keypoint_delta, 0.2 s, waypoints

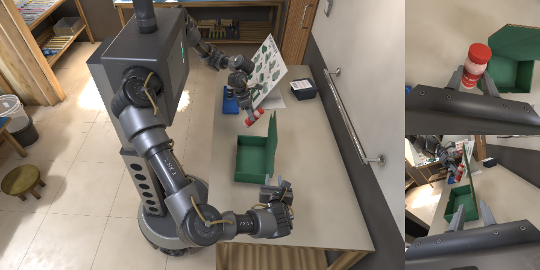R 234 853 544, 15 31 94, 99 -1 -15, 34. L 212 905 947, 39 87 -30, -22 -23 -95, 40. Base. Camera 1821, -3 74 68, 100 5 0

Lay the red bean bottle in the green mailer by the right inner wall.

R500500500 L511491457464498483465508470 B500500500
